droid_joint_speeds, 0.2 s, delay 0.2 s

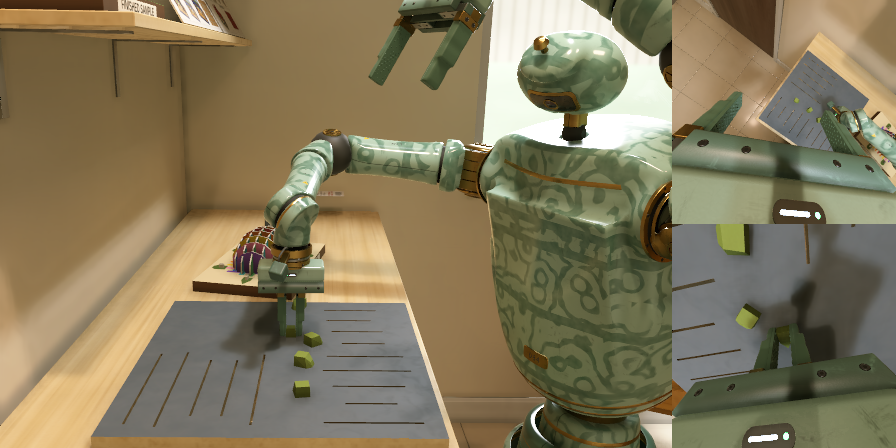R joints 113 38 -107 97 -113 92 -37, 552 -186 33, 1 0 -100, 93 -38 1, 17. L joints 154 22 -86 80 150 -129 106, 522 107 473, 53 0 -85, 0 -100 0, 110. Torso joints 199. Base. Camera 916 751 490, -42 -87 -26, -90 43 2

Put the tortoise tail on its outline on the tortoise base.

[0.02, 0.13, 0.04, 0.03, -0.03, 0.09, 0.45, 1.00, 0.00, 0.00, 0.00, 0.00, 0.00, 0.00, 0.00, 0.00, 0.000, 0.000, 0.000, 0.00]
